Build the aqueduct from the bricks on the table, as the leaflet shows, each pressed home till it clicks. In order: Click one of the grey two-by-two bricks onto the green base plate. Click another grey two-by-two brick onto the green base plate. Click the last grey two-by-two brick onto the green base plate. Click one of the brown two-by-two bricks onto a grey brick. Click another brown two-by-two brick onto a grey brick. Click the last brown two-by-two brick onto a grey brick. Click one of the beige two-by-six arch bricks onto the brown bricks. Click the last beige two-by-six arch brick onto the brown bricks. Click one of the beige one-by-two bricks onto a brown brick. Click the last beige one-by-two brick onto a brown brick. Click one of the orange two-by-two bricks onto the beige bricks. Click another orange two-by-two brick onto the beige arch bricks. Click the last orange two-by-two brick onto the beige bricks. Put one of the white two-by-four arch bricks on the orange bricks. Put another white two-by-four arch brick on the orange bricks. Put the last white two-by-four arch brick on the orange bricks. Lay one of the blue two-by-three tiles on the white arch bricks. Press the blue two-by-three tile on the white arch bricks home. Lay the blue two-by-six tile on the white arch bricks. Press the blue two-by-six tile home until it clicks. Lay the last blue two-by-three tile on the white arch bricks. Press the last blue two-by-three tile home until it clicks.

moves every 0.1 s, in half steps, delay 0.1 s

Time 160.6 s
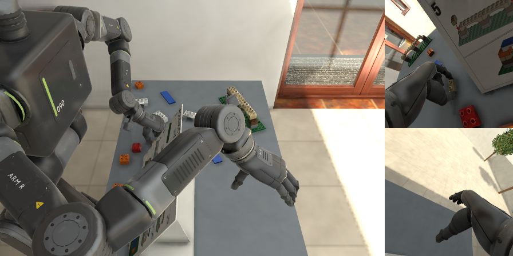C543 R537648357500600500599500485096t515488623i521606624m504606625r487607622l472604602e458610305 L464728471499600500401499489012t512473623i526435625m507457571r490460563l479461557e427648540

Lt509473491
Lt510474491i493525489
Lt511474491
hold
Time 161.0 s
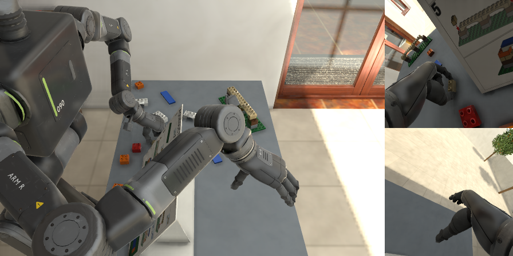C543 R537648357500600500599500485096t515488623i521606624m504606625r487607622l472604602e458610305 L464728471499600500401499489013t512473624i520434625m507457568r491460561l480462554e427648540

Lt507472490i502526490
hold
hold
hold
hold
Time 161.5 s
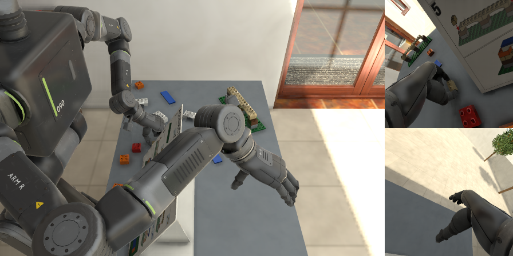C543 R537648357500600500599500485096t515488623i521606624m504606625r487607622l472604602e458610305 L464728471499600500401499489014t518474624i515434625m507457568r491460561l480462554e427648540

L500470500
L505444504
L525444530
L548462559
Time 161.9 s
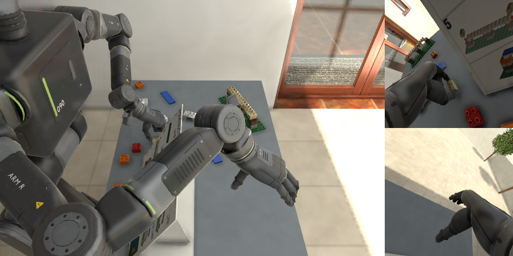C543 R537648357500600500599500485096t515488623i521606624m504606625r487607622l472604602e458610305 L465721472499600500401499489014t519474624i515434625m507457568r491460561l480462554e427645541

L570472570
L582478567
L591482555498496499500
L596484545498492499500
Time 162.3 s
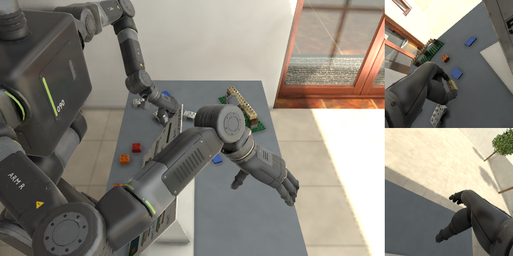C543 R537648358500600500599500485096t515488623i521606624m504606625r487607622l472604602e458610305 L483715487499600500401499488014t519474624i515434625m507457568r491460561l480462554e431627547

L600486535500492500500
L603486528500492500500
L605484519500490500500e534522483
L605484512500490500500
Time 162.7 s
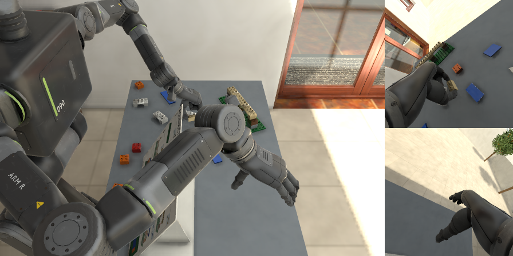C543 R537648357500600500599500485096t515488623i521606624m504606625r487607622l472604602e458610305 L502713493499600499401499483014t519474624i515434625m507457568r491460561l480462554e434628546

L604484506500490500500
L604486503500490500500
L604484499501492498500
L604484496501492498500
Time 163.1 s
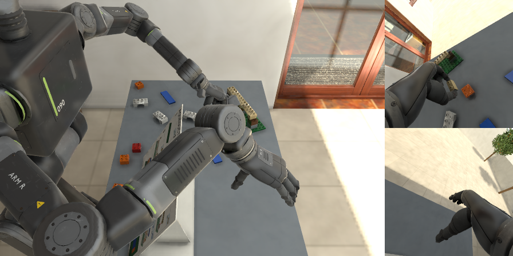C543 R538648357500600500599500485096t515488623i521606624m504606625r487607622l472604602e458610305 L528710495498600499403498475014t519474624i515434625m507457568r491460561l480462554e446638539

L605482494501492498500
L605482494500494500500
L605484494
L598490494501498498500
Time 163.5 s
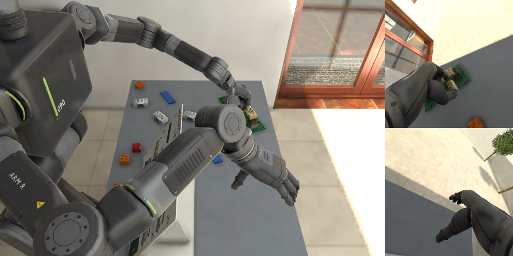C543 R538648357500600500599500485096t515488623i521606624m504606625r487607622l472604602e458610305 L548708495498600498404497472014t519474624i515434625m507457568r491460561l480462554e456643530

L578506495e553508444
L551524497
L524534500
L504534501
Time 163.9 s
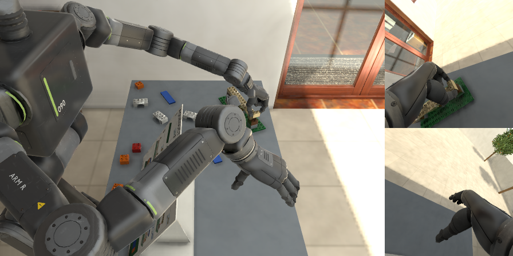C543 R538648357500600500599500485096t515488623i521606624m504606625r487607622l472604602e458610304 L563710494498600498404497471013t520473624i515434625m507457568r491460561l480462554e468645518

L497522500
hold
hold
hold
hold
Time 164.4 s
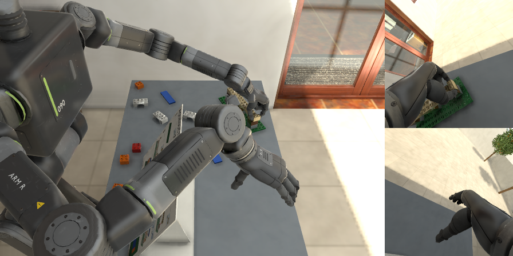C543 R538648357500600500599500485096t515488623i521606624m504606625r487607622l472604602e458610304 L563715494498600499404498471012t520472624i515434625m507457568r491460561l480462554e468647516

L496496499
hold
hold
hold
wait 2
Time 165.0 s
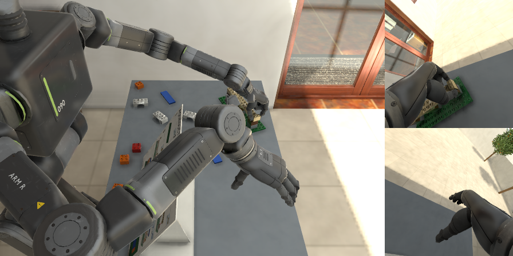C543 R538648357500600500599500485096t515488623i521606624m504606625r487607622l472604602e458610304 L563714494498600499404498471013t521473624i515433625m507457568r491460561l480462554e468647516

hold
L494496501503504500500
L492498501507508497500
L492498501507508497500
L493498503507506497500
L494498501504504498500
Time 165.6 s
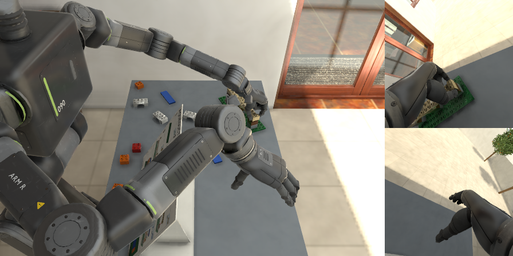C543 R538648357500600500599500485096t515488623i521606624m504606625r487607622l472604602e458610304 L562714495500600503403500475013t521473624i515433625m507457568r491460561l480462554e467647518

hold
hold
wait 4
L500496500
L499496502
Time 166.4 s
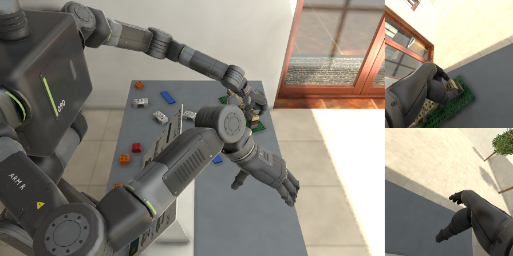C543 R538648357500600500599500485096t515488623i521606624m504606625r487607622l472604602e458610304 L562715495500600504403501477013t521473624i515433625m507457568r491460561l480462554e467647518

hold
L497498500
L498500499
L498502499
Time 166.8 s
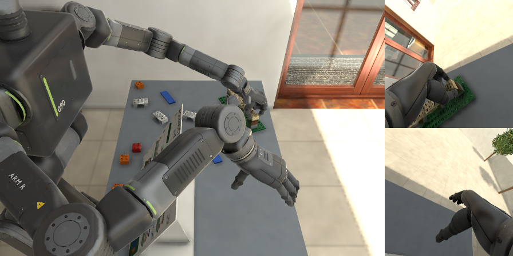C543 R538648357500600500599500485096t515488623i521606624m504606625r487607622l472604602e458610304 L562715495500600504403501477013t521473624i515433625m507457568r491460561l480462554e467647518

L498506499
L498510499
L498508499
L497510498
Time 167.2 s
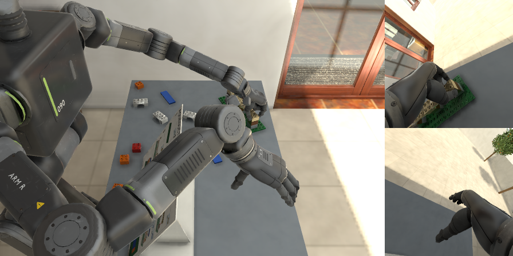C543 R537648357500600500599500485096t515488623i521606624m504606625r487607622l472604602e458610304 L562716495501600504403501477013t520473624i515433625m507457568r491460561l480462554e467648517

hold
hold
L498500499t500479493i504521493l500501500
L498496499t500493498i501507498l500501500
Lt500501500i500499500l500499500
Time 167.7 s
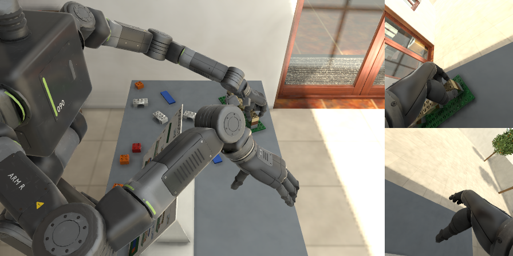C543 R537648357500600500599500485096t515488623i521606624m504606625r487607622l472604602e458610305 L562717495501600504403501477013t520473624i515433625m507457568r491460561l479462554e467648517

L498496499t500501500l500499500
Lt500501500i500499500
Lt500502500i500498500
Lt499506500i500495500m500500501r500500501l501500501
Lt497511500i500489500m500500502r500500502l500500503
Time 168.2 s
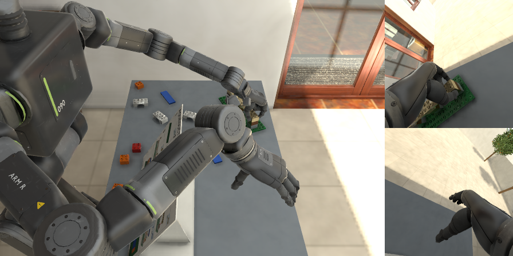C543 R538648357500600500599500485096t515488623i521606624m504606625r487607622l472604602e458610304 L562716495500600504403501477018t521476624i515430625m507457568r491460561l479461554e467648517

Lt496515500i500485500m500500504
Lt496511500i500489500m500500504r500500502l500500503
Li500495500m500500504r500500502l500499503
Ll500500502
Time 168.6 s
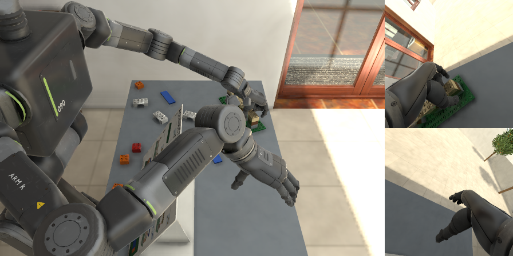C543 R538648357500600500599500485096t515488623i521606624m504606625r487607622l472604602e458610304 L562716495500600504403501477040t516491624i515415625m507457572r491460563l479462558e467648517

L496494499t499500500r500500502l500500501
L496480499
L498462499
L500448497
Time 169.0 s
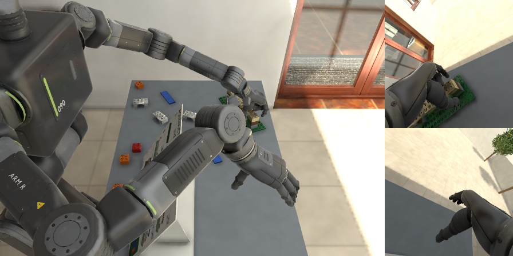C543 R538648357500600500599500485096t515488623i521606624m504606625r487607622l472604602e458610304 L562715496500600504403501477041t515492624i515415625m507457574r491460565l479461559e466647518

L498448499
L497464500
hold
hold
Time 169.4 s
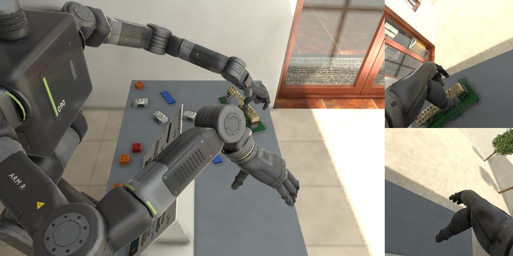C543 R538648357500600500599500485096t515488623i521606624m504606625r487607622l472604602e458610304 L562706495500600504403501477041t515492624i515415625m507457574r491460566l479461559e466644520

L498496499
hold
Lt500502500i501498500m499500502
Lt500507501i503491501m499498517
Lt500514501i505488501m498479540
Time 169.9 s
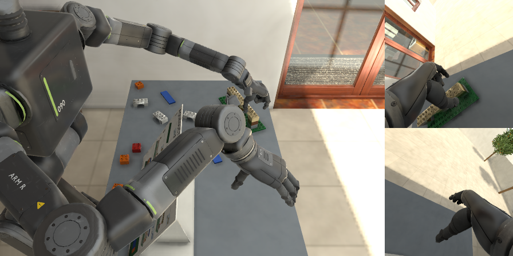C543 R538648357500600500599500485096t515488623i521606624m504606625r487607622l472604602e458610304 L562706495500600504403501477045t515494624i516411626m506457580r491460566l479461559e466644521

Lt500517499i506483499m500455546
Lt500513498i506489498m501446531
Li504493498m502464511
Lm501478500
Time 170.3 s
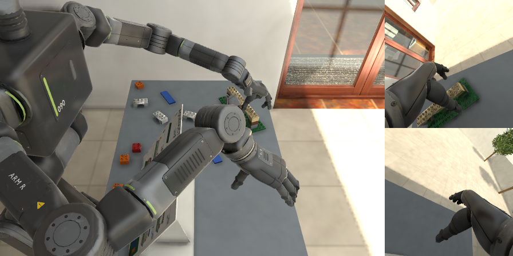C543 R538648357500600500599500485096t515488623i521606624m504606625r487607622l472604602e458610304 L562706496500600504403501477094t515511623i523396625m506408626r491460566l479461559e466644521

hold
hold
hold
L476492495500498500500t500490501i500510501m500506500
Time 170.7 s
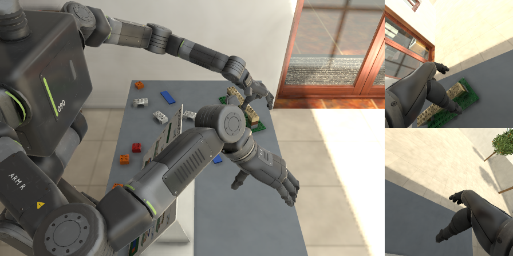C543 R538648357500600500599500485096t515488623i521606624m504606625r487607622l472604602e458610304 L562706496500600504403501477096t515512623i524394624m506394625r491460566l479461559e466644521

L453490493498496499500t500484501i500516501m500512500e476492530
L428500490497494500500t500485501i500515501m500512500e464492540
L413514487497494500500t500489500i500506500m500512500
L406524487497494500500i500506500m500505500
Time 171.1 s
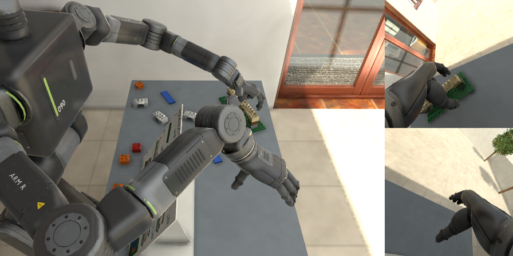C543 R538648357500600500599500485096t515488623i521606624m504606625r487607622l472604602e458610304 L551706494500600503404501474073t515497624i524410625m506406625r491460566l479461559e461643526

L405526485497494500500i500504500m500505500
L406530487499494502500t500497500i500501500m500501500
L409532486499494502500t500492500i500502500m500504500r499500499l500499499
L418532488499494502500t500499500i500501500m500501500r499500500l500499500
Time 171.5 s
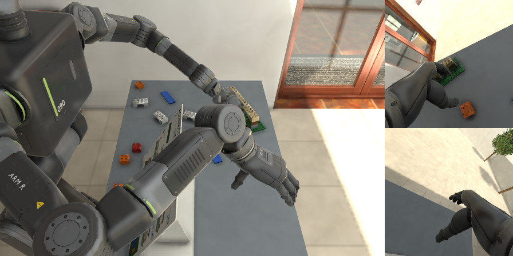C543 R538648357500600500599500485096t515488623i521606624m504606625r487607622l472604602e458610305 L529713491501600501405501469062t515490624i524414625m506412625r490460565l478461559e449643534

L434532489497494500500t500502500m500502500
L457534494r500500501
L480532498499498502500
L492520497
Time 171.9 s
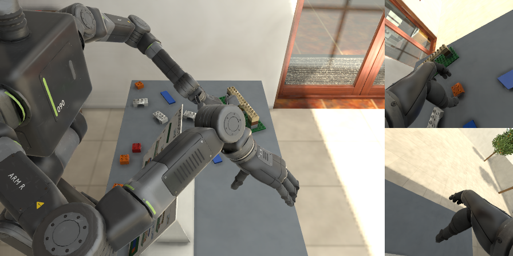C543 R538648357500600500599500485096t515488623i521606624m504606625r487607622l472604602e458610305 L520719489501600500406501466062t515491624i524415625m506414625r490460566l478460559e445645536

hold
hold
hold
L496510499t500494500i500506500m500506500e504500498
L496524499500498500500t500489500i500511500m500511500
